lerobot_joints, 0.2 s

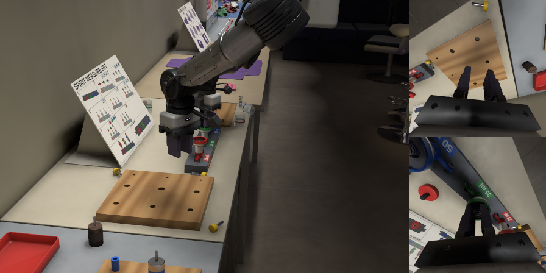R joints 24 16 -74 104 27 -94 15, 295 0 104, 0 0 -100, -87 50 0, 14. L joints 14 83 -57 118 61 -58 6, 293 449 188, 0 0 -100, 57 82 0, 29. Torso joints 605. Base. Camera 57 1659 701, 13 -92 -36, -99 -15 2
{"right_j1.pos": 23.9, "right_j2.pos": 16.5, "right_j3.pos": -74.2, "right_j4.pos": 103.8, "right_j5.pos": 27.5, "right_j6.pos": -94.3, "right_j7.pos": 14.9, "right_grip.pos": 15, "left_j1.pos": 14.3, "left_j2.pos": 83.1, "left_j3.pos": -56.7, "left_j4.pos": 117.9, "left_j5.pos": 60.6, "left_j6.pos": -57.5, "left_j7.pos": 6.2, "left_grip.pos": 30, "t1.pos": 605.2, "forward.pos": 0.0, "left.pos": 0.0, "turn_left.pos": 0.0}

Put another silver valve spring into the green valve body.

{"right_j1.pos": 23.9, "right_j2.pos": 16.5, "right_j3.pos": -74.2, "right_j4.pos": 103.8, "right_j5.pos": 27.5, "right_j6.pos": -94.3, "right_j7.pos": 14.9, "right_grip.pos": 31, "left_j1.pos": 14.3, "left_j2.pos": 83.2, "left_j3.pos": -56.7, "left_j4.pos": 117.9, "left_j5.pos": 60.6, "left_j6.pos": -57.5, "left_j7.pos": 6.2, "left_grip.pos": 31, "t1.pos": 605.2, "forward.pos": 0.0, "left.pos": 0.1, "turn_left.pos": 0.0}
